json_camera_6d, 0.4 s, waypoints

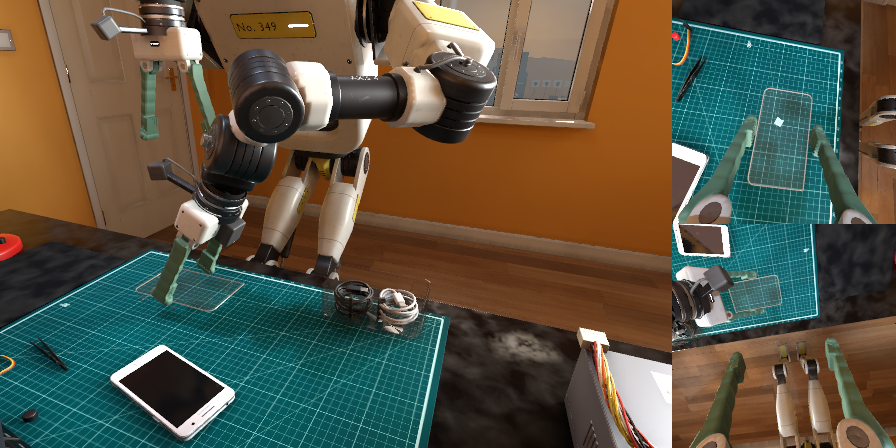R -264 -150 634, -1 92 39, -93 -15 33, 124. L -241 85 601, -48 72 50, 36 -36 86, 83. Camera 1107, 1 -92 -39
{"right": {"position": [-0.264, -0.150, 0.634], "rotation": [-0.366, 0.361, -0.858, -0.931, -0.152, 0.333], "gripper": 0.124}, "left": {"position": [-0.241, 0.085, 0.601], "rotation": [-0.801, -0.592, 0.092, 0.363, -0.357, 0.860], "gripper": 0.083}}

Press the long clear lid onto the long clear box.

{"right": {"position": [-0.264, -0.150, 0.634], "rotation": [-0.366, 0.360, -0.858, -0.931, -0.153, 0.333], "gripper": 0.124}, "left": {"position": [-0.097, 0.041, 0.560], "rotation": [-0.799, -0.594, 0.091, 0.365, -0.360, 0.859], "gripper": 0.074}}
